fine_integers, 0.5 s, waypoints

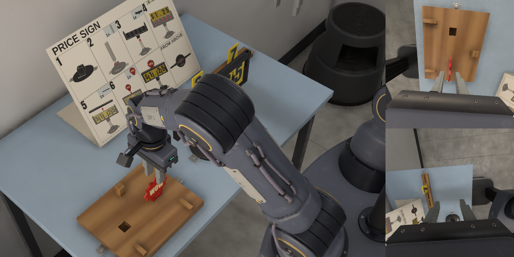R 450 -298 292, 0 0 -100, -100 -1 0, 49. L 429 236 118, 0 0 -100, 100 0 0, 26. Base. Camera -99 715 1086, 43 -50 -75, -76 -65 0
44951,-29769,29217,22267,-22133,20,4871,42929,23643,11823,22182,22195,-6,2578,0,0,0

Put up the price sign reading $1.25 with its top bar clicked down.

44972,-29760,29210,22266,-22132,19,4871,42911,23673,7325,22173,22201,-6,2579,2,10,3
